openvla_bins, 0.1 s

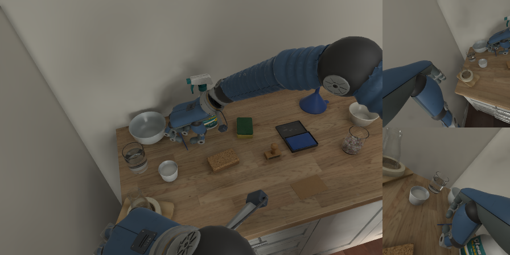R -20 55 1095, 2 62 78, -98 -12 13, 13, tips 29 47 176, 31 102 179, 11 70 119, -18 65 106. L -56 266 541, 10 68 73, 86 31 -41, 154, tips 26 17 196, 37 -167 198, 7 -168 200, -22 -169 194. Camera 1775, -10 -68 -73

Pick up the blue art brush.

128 132 132 128 128 128 21 128 128 128 128 128 128 128 128 128 128 128 128 128 128 128 128 128 128 255 128 128 128 128 128 128 128 128 128 128 128 128
